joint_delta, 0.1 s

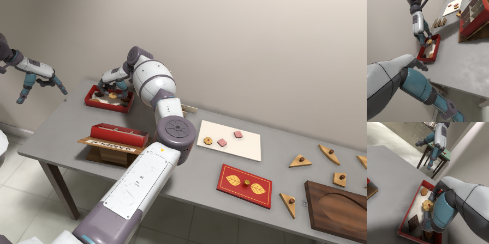R joints 121 0 -87 56 118 -69 -62, 783 276 48, -1 2 -100, -38 93 3, 21, tips 24 29 133, 25 86 135, 9 54 85. L joints 53 102 -26 119 99 -43 -5, 591 475 79, -6 3 -100, -88 46 7, 106, tips 69 40 133, 33 -130 154, 8 -44 91. Torso joints 288. Base. Camera 192 -356 802, 64 27 -72, 52 -84 14

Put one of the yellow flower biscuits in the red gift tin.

R498477504482492499497497t500502500i500498499m500500500 L501500499500501501500499i500500500m500500500 B500500500
